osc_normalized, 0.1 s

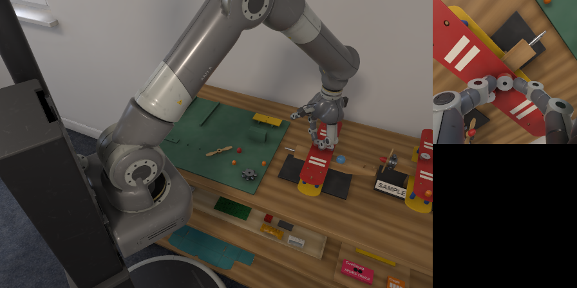R 656 -34 930, 0 0 -100, 27 96 0, 23, tips 0 -24 176, 30 125 157, 0 22 179, -30 125 156. Base. Camera -50 -518 1636, 40 63 -67, 84 -55 -2

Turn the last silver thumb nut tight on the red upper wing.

[0.000, 0.000, 0.000, 0.000, 0.000, -0.255, 0.91, 0.000, 0.029, -0.017, 0.000, -0.027, 0.024, 0.000, -0.039, -0.017, 0.000, -0.030, 0.025, 0.000, 0.000, 0.000]
